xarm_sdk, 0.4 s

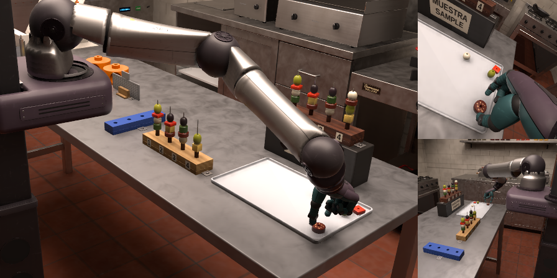R 470 -439 45, -2 21 -98, 99 11 0, 24, tips 15 20 124, 15 74 126, 6 43 74, -10 40 66, -21 39 60. Base. Camera -319 -1090 657, 54 74 -41, 82 -57 5
arm.set_servo_cartesian([469.8, -438.9, 44.6, 180.0, -12.2, 96.1])
arm.set_gripper_position(211)
arm.move_thumb(14.7, 19.6, 124.5)
arm.move_index(15.4, 73.6, 125.6)
arm.move_middle(6.3, 43.2, 73.7)
arm.move_ring(-10.0, 39.9, 65.9)
arm.move_little(-21.2, 38.9, 59.9)
base.move(0.0, 0.0, 0.0)

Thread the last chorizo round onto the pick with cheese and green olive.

arm.set_servo_cartesian([470.0, -438.6, 21.1, 179.9, -12.2, 96.1])
arm.set_gripper_position(139)
arm.move_thumb(14.7, 25.6, 124.5)
arm.move_index(14.3, 67.6, 125.6)
arm.move_middle(6.3, 43.4, 73.6)
arm.move_ring(-10.0, 40.0, 66.0)
arm.move_little(-20.9, 38.8, 59.8)
base.move(-0.1, 0.1, 0.0)
